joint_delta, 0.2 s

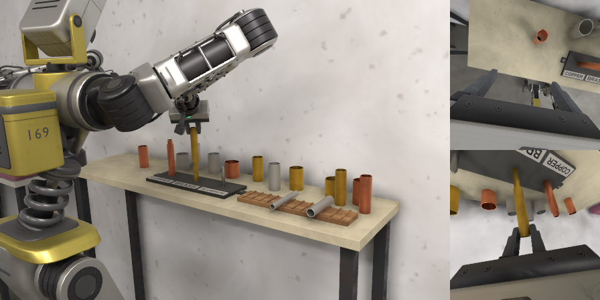R joints -57 144 56 129 -131 42 82, 447 -36 175, 61 43 -67, -59 81 -1, 21. L joints 101 73 -84 120 -86 96 -134, 389 304 191, 18 0 -98, -2 -100 0, 110. Torso joints 415. Base. Camera -481 -879 393, 77 60 -22, 61 -79 -4

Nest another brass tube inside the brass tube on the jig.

R442495490496421495514479
